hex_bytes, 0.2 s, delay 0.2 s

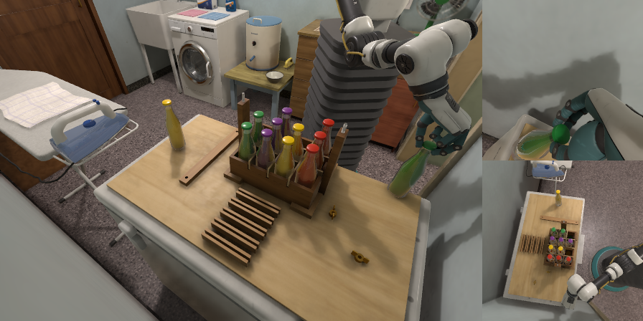R 446 384 430, 0 100 0, 77 0 -64, 18, tips 14 28 124, 25 61 126, 6 62 125, -10 41 57, -22 41 52. Base. Camera 1425, -2 70 71, 100 3 0

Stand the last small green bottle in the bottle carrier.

80D7A1763800800800F6B800800800800800800800800800800800800800800800800800800
